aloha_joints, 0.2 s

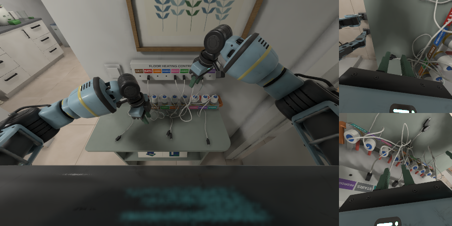R joints 90 26 -66 81 75 -93 8, 571 -122 270, 20 18 -96, -68 73 0, 33. L joints 77 34 -72 103 74 -89 -35, 446 112 145, 2 -17 -99, 98 -17 5, 30. Torso joints 505. Base. Head 0 51. Camera 107 0 605, 63 0 -77, 0 -100 0
[1.337, 0.586, -1.256, 1.799, 1.299, -1.549, -0.607, 0.27, 1.577, 0.450, -1.146, 1.421, 1.305, -1.615, 0.142, 0.30, 0.505, 0.000, 0.000, 0.000, 0.000, 0.883]

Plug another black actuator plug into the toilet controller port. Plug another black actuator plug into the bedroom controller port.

[1.348, 0.503, -1.299, 1.719, 1.317, -1.536, -0.953, 0.27, 1.502, 0.555, -1.121, 1.525, 1.398, -1.590, -0.213, 0.30, 0.505, 0.000, 0.000, 0.000, -0.001, 0.881]
